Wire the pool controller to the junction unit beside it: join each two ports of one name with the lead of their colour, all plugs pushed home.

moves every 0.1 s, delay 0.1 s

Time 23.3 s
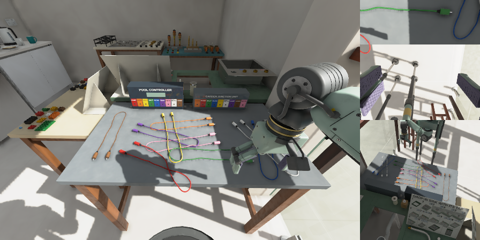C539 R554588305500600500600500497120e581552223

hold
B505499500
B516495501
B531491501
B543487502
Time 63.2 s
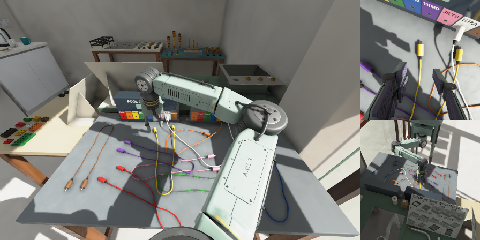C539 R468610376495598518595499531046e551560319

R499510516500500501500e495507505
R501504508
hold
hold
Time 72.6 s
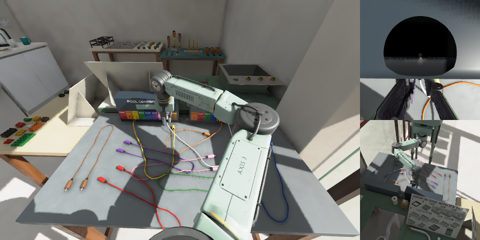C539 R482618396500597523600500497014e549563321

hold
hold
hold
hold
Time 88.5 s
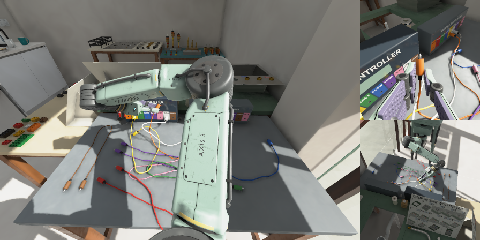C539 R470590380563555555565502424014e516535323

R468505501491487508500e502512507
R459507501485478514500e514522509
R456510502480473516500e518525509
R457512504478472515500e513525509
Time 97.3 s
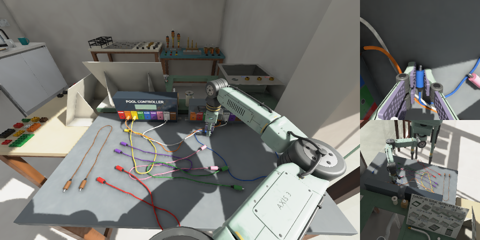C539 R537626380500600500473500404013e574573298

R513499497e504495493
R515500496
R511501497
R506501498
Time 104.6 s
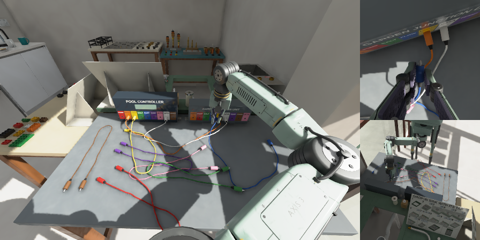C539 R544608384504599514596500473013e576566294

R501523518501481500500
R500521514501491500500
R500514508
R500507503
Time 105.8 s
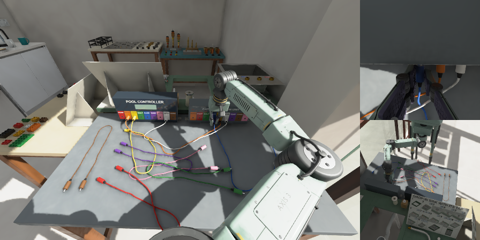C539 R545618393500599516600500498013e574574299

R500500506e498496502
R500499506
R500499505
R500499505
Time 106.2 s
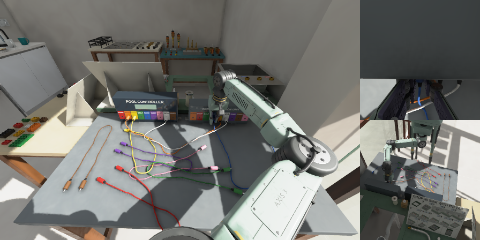C539 R545618396500599516600500498013e572573301

hold
hold
R500499506503500500500
R500499508
R500499508503501500500
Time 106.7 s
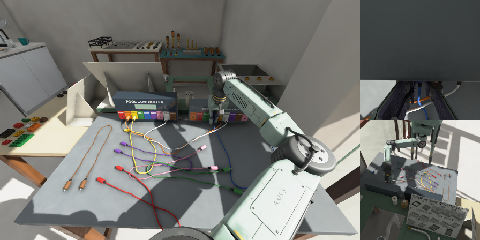C539 R545618396500599516600500498013e572573301

hold
hold
R501498508500497500500
R502498508496494500500
R501498508498495500500
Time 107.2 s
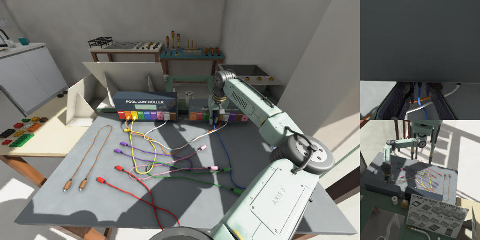C539 R545618396500599514600500501013e571573303

hold
hold
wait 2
R500500504502500500500
R500500501500500500510
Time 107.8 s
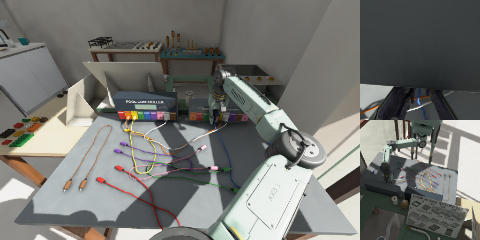C539 R545618396499600509600500505013e569572305

R500500500500500500509
hold
hold
R499500500500500500500
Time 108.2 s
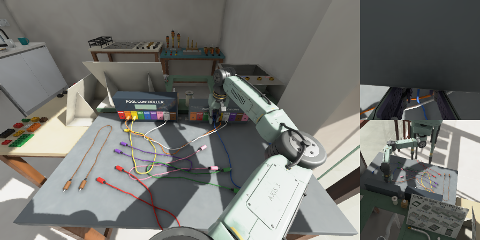C539 R545618396499600509600500505023e569572305

R499500498498502500500
R499501496497504500500
R499501495497505500500
R499501496497505500500
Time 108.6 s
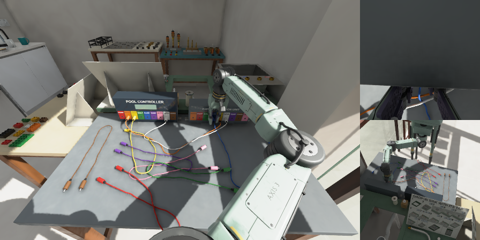C539 R545618395500600506600500501023e569572305

R499500497
hold
R500500500499500500500
R500500500499500500478
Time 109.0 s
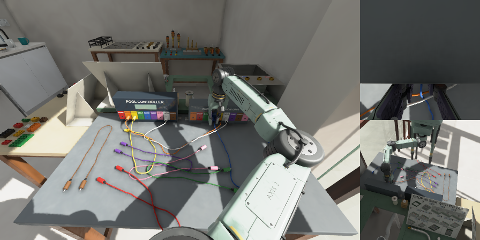C539 R545618394500600504600500497023e568572305

hold
hold
hold
hold
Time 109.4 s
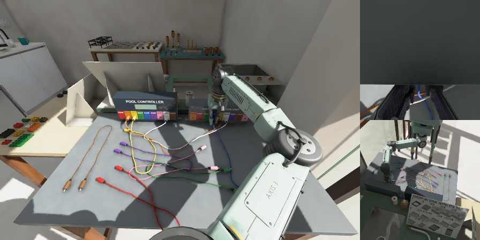C539 R545618394500600503600500497014e568572306

hold
hold
hold
hold
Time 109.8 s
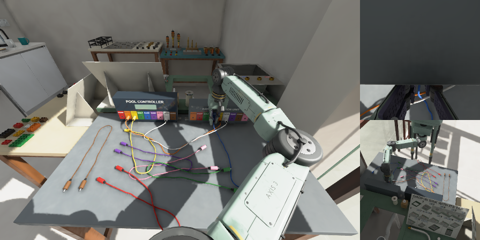C539 R545618394500600503600500497013e568572306

hold
R501500502501498500500
R501500504502497500500
R500500507503498500500
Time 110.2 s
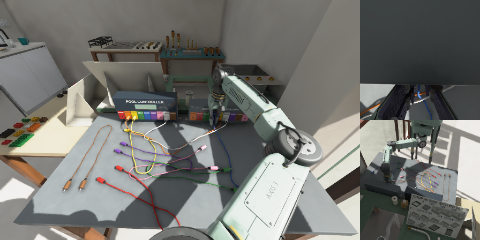C539 R545618394500600503600500499013e568572306

R500500510
R500500509
R500500507503500500500
hold
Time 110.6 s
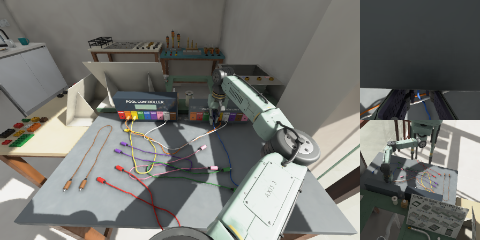C539 R545618395500600504600500500013e568572307

hold
R500500503501500500500
R500500501500500500514
R500500500e500496500
hold
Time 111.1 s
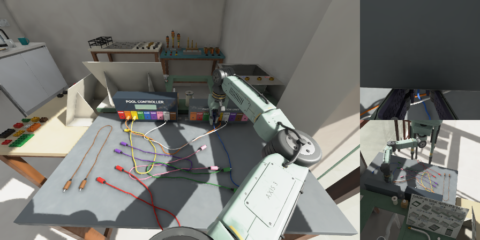C539 R545618395500600505600500500014e568572306

hold
R500498500
R500489499499502500500
R501480498499503500500
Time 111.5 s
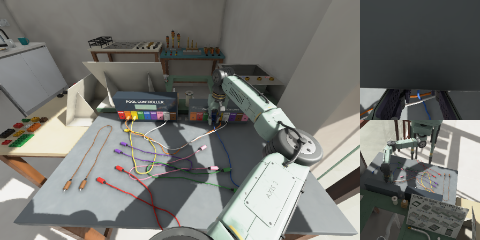C539 R545618395500600505600500500027e568571306

R504479498499502500500
R508484498
R514491499
R519498499
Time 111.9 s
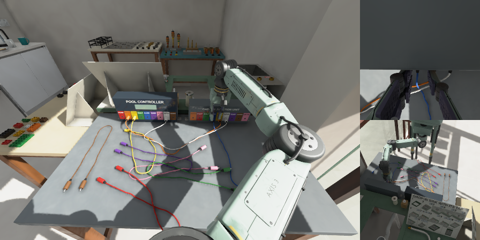C539 R546611394500600503600500497027e567568306

R517506500e503500497
R511513501
R504516501
R501518501
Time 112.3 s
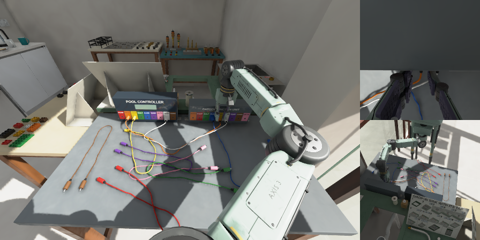C539 R553611394500600503600500497027e568568305

R500514501
R500509501
hold
hold
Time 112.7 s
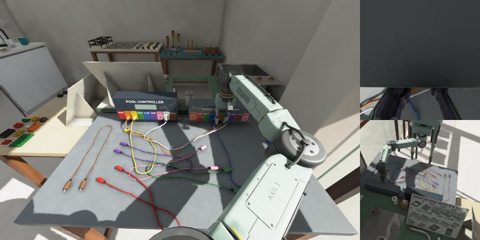C539 R554618394500600503600500497027e569572305

R500500500500500500473
hold
hold
hold
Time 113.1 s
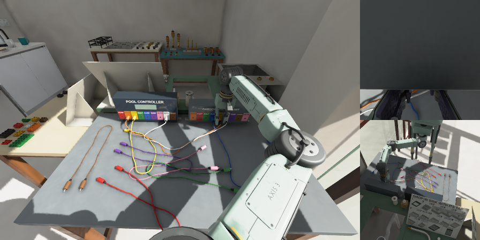C539 R554618394500600503600500497022e569572305

hold
hold
hold
hold
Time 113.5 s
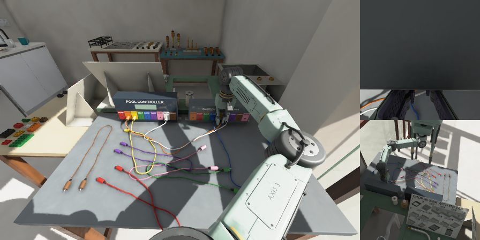C539 R554618394500600503600500497014e569572305

hold
hold
R500500497
R500500494
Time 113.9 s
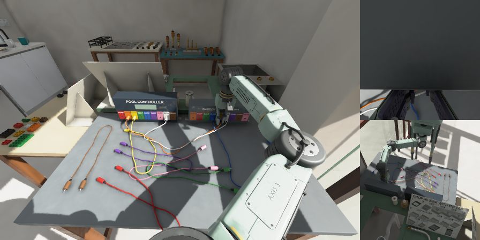C539 R554618394500600503600500498013e569572305

R500500490
R500500488
R500500490
R500500493
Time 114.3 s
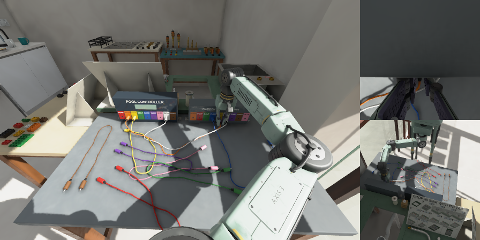C539 R554618391500600504600500497013e571572302

hold
hold
hold
R500492499e500492498
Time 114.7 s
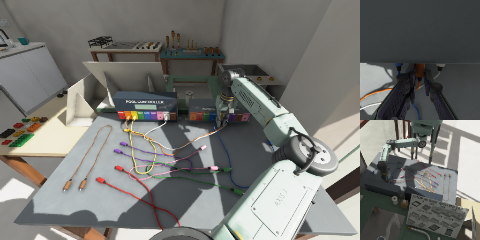C539 R554618390500600503600500497013e572572301

R497483498
R485476496
R470476494
R457485494499499500500e492489507
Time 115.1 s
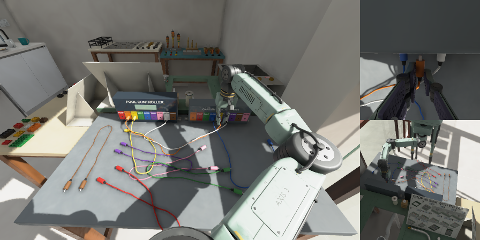C539 R551612389500600503600500497013e572569301

R449495494
R445500494
R446504496
R461515504e487505516
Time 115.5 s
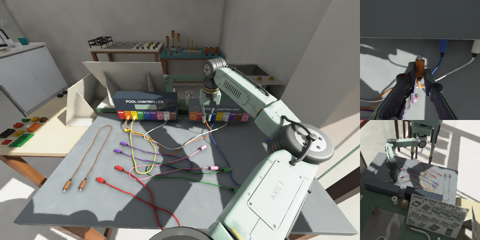C539 R530608386500600503600500498013e568566305

R475525511e488509515
R490524511
R498515508
R501507504
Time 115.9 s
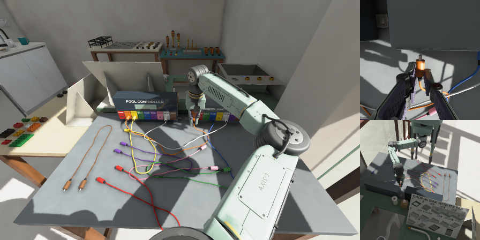C540 R518616389500600502600500498013e563569311

R500502501500499500500
hold
hold
R500499504
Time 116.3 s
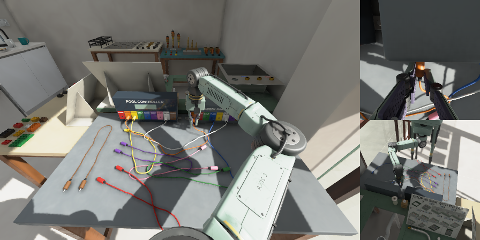C539 R518618390500600502600500499013e562570312

R500499508
R500500509
R501500508
R500500509501500500500
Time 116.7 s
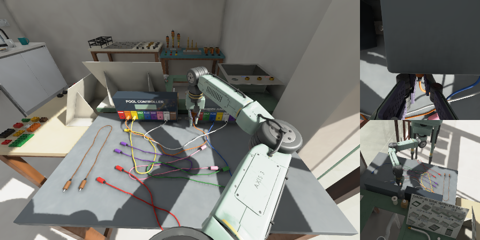C539 R518618392500600502600500499013e561570313

R500500511502500500500
R500500510
R500500509502500500500
hold
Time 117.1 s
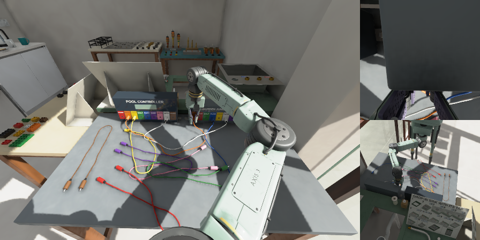C539 R518618396500600502600500499013e559571315

hold
R500500504501500500500
R500500501500500500514
R500500500
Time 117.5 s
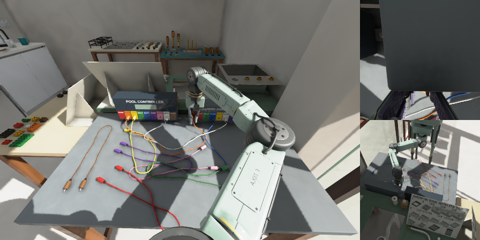C539 R518618396500600502600500499013e558571316

hold
hold
hold
hold
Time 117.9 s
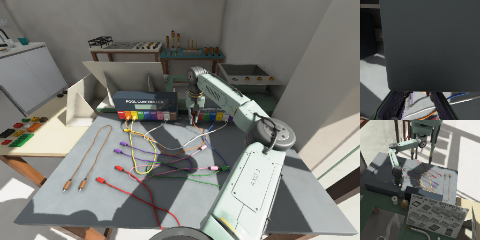C539 R518618396500600502600500499017e559571315

hold
hold
R500498499
R500492497e501492498
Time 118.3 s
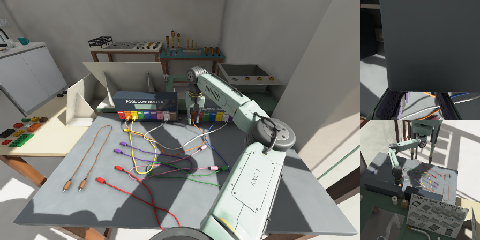C539 R518618396500600502600500499027e559571315

R497484494500499500500
R484479487500493500500
R469477482500486500500
R456485481500478500500e491492506
